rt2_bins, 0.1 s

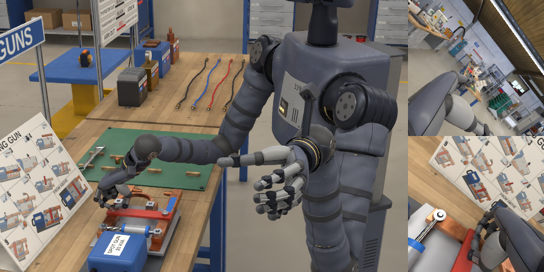R 553 -204 57, 0 1 -100, 88 -47 -1, 5, tips 18 32 106, 19 61 108, 6 45 63, -10 43 56, -22 42 51. L 462 489 501, 100 8 4, 8 -99 -11, 96, tips 15 12 123, 21 -106 124, 4 -106 125, -13 -107 122, -28 -104 102. Base. Camera 737 1124 872, -30 -86 -41, -95 33 -1

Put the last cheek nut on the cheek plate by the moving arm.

0 128 128 128 128 128 91 255 128 128 128 128 128 128 128 128 128 128 128 128 128 128 128 128 128 128 128 128 128 0 128 128 128 128 128 128 128 128 128 128 128 128 128 128 128 128 128 128
